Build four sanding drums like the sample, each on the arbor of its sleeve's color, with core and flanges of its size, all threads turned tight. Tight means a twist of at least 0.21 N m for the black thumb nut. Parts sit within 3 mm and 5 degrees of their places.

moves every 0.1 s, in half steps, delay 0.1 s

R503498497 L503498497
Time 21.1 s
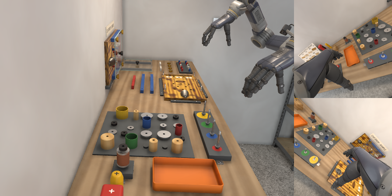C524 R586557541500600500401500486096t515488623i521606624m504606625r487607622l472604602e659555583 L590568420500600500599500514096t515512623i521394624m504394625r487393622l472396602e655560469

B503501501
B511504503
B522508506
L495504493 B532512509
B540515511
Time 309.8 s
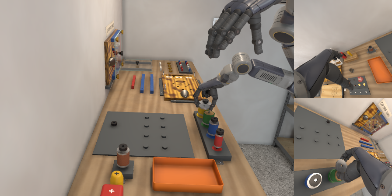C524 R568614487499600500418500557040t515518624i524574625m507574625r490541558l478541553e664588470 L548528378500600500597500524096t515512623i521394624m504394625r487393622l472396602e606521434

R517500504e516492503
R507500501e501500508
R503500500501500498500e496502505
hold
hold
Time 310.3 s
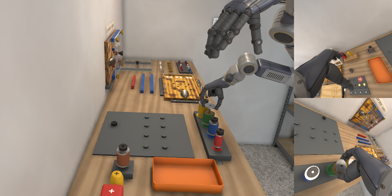C524 R573614488500600500421500561040t515518624i524574625m507574625r490541558l478541553e670585470 L547528378500600500597500524096t515512623i521394624m504394625r487393622l472396602e606521434

R503506500
R504514498
R504516498
R503514500
R503514500
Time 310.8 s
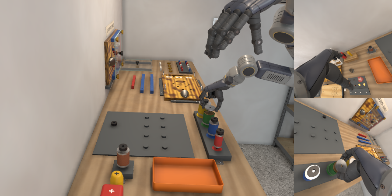C524 R573616488500600501421500561040t515518624i524574625m507574625r490541558l478541553e671584469 L547528378500600500597500524096t515512623i521394624m504394625r487393622l472396602e606521434

R501514498
R501514498
R501512498
R503508500
R503504500
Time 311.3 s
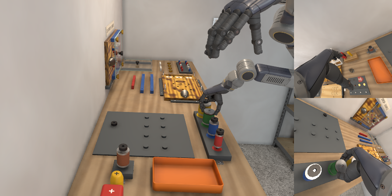C524 R573621488500600501421500561040t515518624i524574625m507574625r490541558l478541553e672584469 L547528378500600500597500524096t515512623i521394624m504394625r487393622l472396602e606521434

hold
R503502500
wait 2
R503500500t501505500i499497500m500498500
Rt500502500i500499500m500499500
R503498500t500499500i500501500m500501500
R501494498t500498500i500502500m500502500
R498474499500496500500t500497500i500503500m500503500
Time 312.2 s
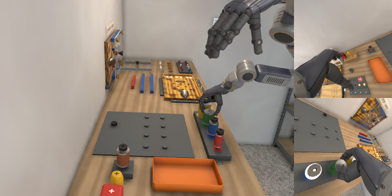C524 R573621488500600501421500561042t515517625i524575625m507575625r490541558l478541553e672584469 L547529378500600500597500524096t515512623i521394624m504394625r487393622l472396602e606521434

R487454500499494502500t500496500i500504500m500504500
R454456499499490502500t500494500i500508500m500507500r500499503l500500502
R420470499500484500500r500498503l500500503
R401486501501482498500r500499506l500499503
R395494502500484500500l500500503
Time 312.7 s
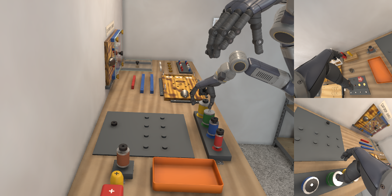C524 R560612488500600500415500553057t515511625i524583625m507582625r490540561l478540555e658591473 L548528378500600500597500524096t515512623i521394624m504394625r487393622l472396602e606521434

R395496499499484502500i499500500
R398496499499484502500r500500502
R398496499500482500500l501500501
R398496499502482501500r500500501
R398496499500484503500
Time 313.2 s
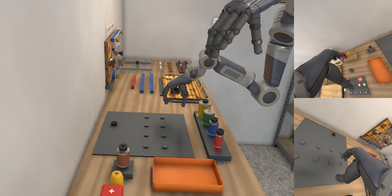C524 R531612488501600500408501538058t515510625i523583625m507583625r490540566l478540558e627596484 L548528378500600500597500524096t515512623i521394624m504394625r487393622l472396602e607521434

R396496498499484502500l500499501
R395496499499484502500
R396498500500484503500e415464528
R398498499500482503500l501500501
R398496499500482503500
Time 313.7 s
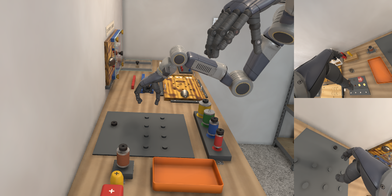C524 R502612488501600500403501524058t515510625i523583625m507583625r490540566l478539559e602589492 L547528378500600500597500524096t515512623i521394624m504394625r487393622l472396602e607521434

R397496496500484503500
R399498497500484503500
R407498497500484503500
R420498497499488504500
R444498498497492503500
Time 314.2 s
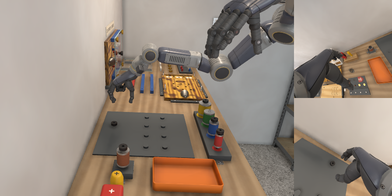C524 R474611488501600500400501508058t515510625i523583625m507583625r490540566l479539560e579573494 L547529378500600500597500524096t515512623i521394624m504394625r487393622l472396602e607521434

R467498499499494502500
R487500497
R500500497
hold
R504498498502500501500
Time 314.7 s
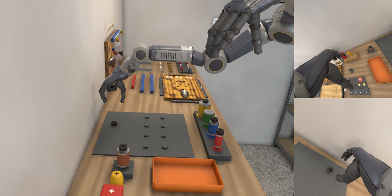C524 R467611488500600500400500505058t515510625i523583625m507583625r490540566l479539560e571564493 L548528378500600500597500524096t515512623i521394624m504394625r487393622l472396602e607521434

hold
R504500498
R504508498e497506500 L504510498e498510499
R503524500e497522500 L504526498e498528499
R503540500e496534499 L504540498e497542497
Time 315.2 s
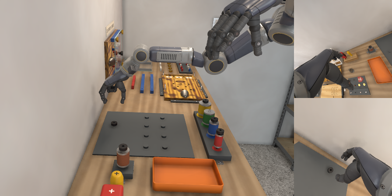C524 R467613488500600500400500505058t515510625i523583625m507583625r490540566l479539560e572565493 L548530378500600500597500524096t515512623i521394624m504394625r487393622l472396602e607522435

R501546498e497538497 L501546498e498546499
R503544497e497538497 L501548498e498546499
R504536498e498538499 L504542498e498542499
R504524498e497534500 L505526497e497530497
L504508498
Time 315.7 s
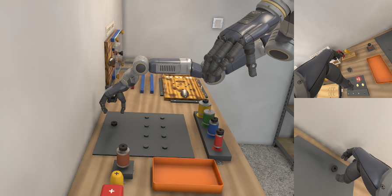C524 R467625488500600500400500505058t515510625i523583625m507583625r490540566l479539560e572576493 L547543378500600500597500524096t515512623i521394624m504394625r487393622l472396602e607534435

hold
hold
hold
hold
R504516498t500506500i500494500m500495500
R504534498t500510500i500490500
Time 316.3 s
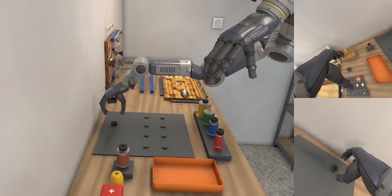C524 R467625488500600500400500505058t515510625i523583625m507583625r490540566l479539560e571578493 L547543378500600500597500524096t515512623i521394624m504394625r487393622l472396602e607535434

R504548498t500505500i500495500m500495500
R506552499t500504500i500495500m500495500
R506542499t500503500m500495500
R503524500m500499500r500500499l500500499
R503510500m500498500r500501500l500499500
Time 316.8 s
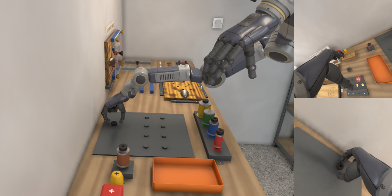C524 R468637488500600500400500505041t515518625i523574625m507575625r490540566l479539560e572579491 L547543378500600500597500524096t515512623i521394624m504394625r487393622l472396602e607535434

R504506498t500503500i500498500m500498500
Rt500501500i501500500m500498500r500500501l500500501
hold
Rt500499500i500501500
hold
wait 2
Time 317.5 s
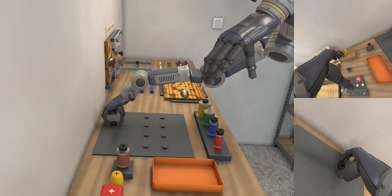C524 R467640488500600500400500505037t515521625i524573625m507573625r490540566l478539560e571579491 L547543378500600500597500524096t515512623i521394624m504394625r487393622l472396602e607535434

hold
R507498498
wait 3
Rt500506500i500495500m500495500
hold
Ri500495500m500495500
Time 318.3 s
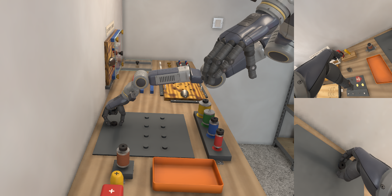C524 R468640488500600500400500505033t515523625i524571625m507570625r490540566l478539560e572579491 L547543378500600500597500524096t515512623i521394624m504394625r487393622l472396602e607535434

Rt500505500i500495500m500495500
Rt500505500i500495500m500495500
Rt500506498i500497499m500498499r500500499l500500499
Rt501512497i499496499m500496498r500500497l501500497
Rt501515495i499494498m499494497
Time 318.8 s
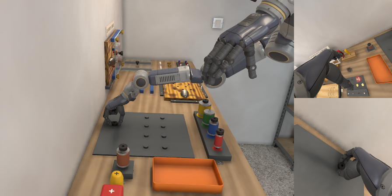C524 R468640488500600500400500505023t515527624i524565625m507565625r490540566l478539560e572579491 L547543378500600500597500524096t515512623i521394624m504394625r487393622l472396602e607535434

Rt501513496r500500497l501501497
Rt501513497i499493498r500500497l501500497
Rm500493498r500500497l501500498
Rr500500497l500500498
hold
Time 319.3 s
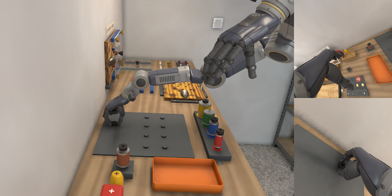C524 R468640488500600500400500505021t515529624i523565625m506565625r490540561l479539555e572579491 L547543378500600500597500524096t515512623i521394624m504394625r487393622l472396602e607535434

R503492500m500494498r500501497l500500498 L504494498
R503478500t500509498i500495499m500496499l500501498e496476499 L504482498e497484497
R503462500r500501498l500501498e496458499 L504464498e497466497
R504450498r500501498e496452499 L504452498e497456497
R505448497l500501499e497456500 L504450498e497454497
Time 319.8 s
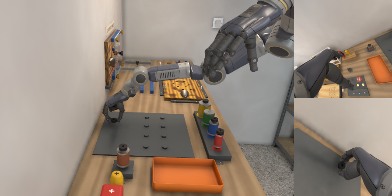C524 R467634488500600500400500505021t515529624i524565625m506565625r490541558l478541552e572576491 L547537378500600500597500524096t515512623i521394624m504394625r487393622l472396602e607531434

R504450498e497456500 L503454497e497456497
R503462500r499501499l500501499e495454496 L503464497e498464499
R503480500e494462495 L501480498e500478500
hold
L504500498
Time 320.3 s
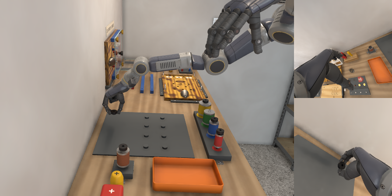C524 R468625488500600500400500505021t515529624i524565625m506565625r490542556l478542551e572565491 L547528378500600500597500524096t515512623i521394624m504394625r487393622l472396602e606521434

hold
hold
hold
hold
R504496498e496496489
Re497498485
